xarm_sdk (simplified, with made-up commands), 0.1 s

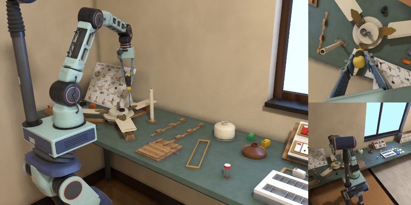R 533 142 262, 0 -3 -100, -61 79 -3, 31. Base. Camera -651 -1167 689, 69 65 -31, 67 -74 -3
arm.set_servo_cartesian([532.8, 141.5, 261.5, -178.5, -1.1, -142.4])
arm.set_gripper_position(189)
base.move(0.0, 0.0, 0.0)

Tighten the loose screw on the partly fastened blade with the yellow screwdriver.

arm.set_servo_cartesian([531.1, 141.9, 261.5, -178.8, -1.2, -117.2])
arm.set_gripper_position(134)
